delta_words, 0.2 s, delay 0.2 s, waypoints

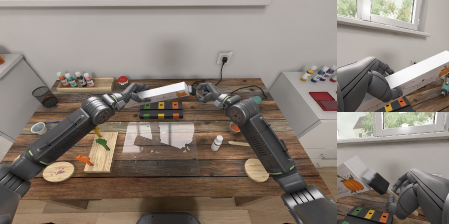R 113 439 438, -71 63 32, 10 -36 93, 0, tips 15 29 90, 16 45 91, 5 38 52, -8 36 47, -18 35 43. L -81 431 424, 79 58 22, 0 35 -94, 16, tips 12 -21 105, 17 -57 106, 4 -42 103, -10 -45 102, -24 -48 92. Base. Head 0 52. Camera 1439, 0 79 62, 100 0 0

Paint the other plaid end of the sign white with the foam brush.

R right 28 down 14 away 6 tipaway 0 close 1t500505498i501496498r500500500l501499501 L right 0 tipaway 0 close 14t502486497i500510497m500500500r500500500l500500500 B500500500
